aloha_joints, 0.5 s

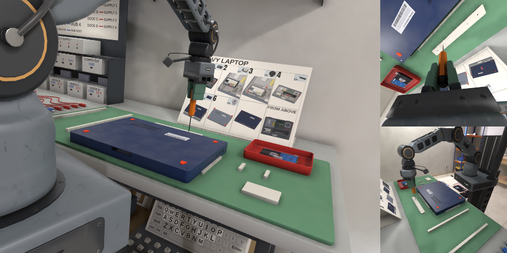R joints -14 52 60 0 68 36, 637 149 139, 0 1 -100, 37 93 1, 18. Torso joints 540. Base. Camera -9 -317 257, 78 57 -27, 61 -78 12
[-0.251, 0.906, 1.046, 0.005, 1.184, 0.624, 0.19, 0.540, 0.000, 0.000, 0.000]

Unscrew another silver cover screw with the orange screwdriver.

[-0.235, 0.858, 1.096, 0.003, 1.186, 0.731, 0.09, 0.540, 0.000, 0.000, 0.000]
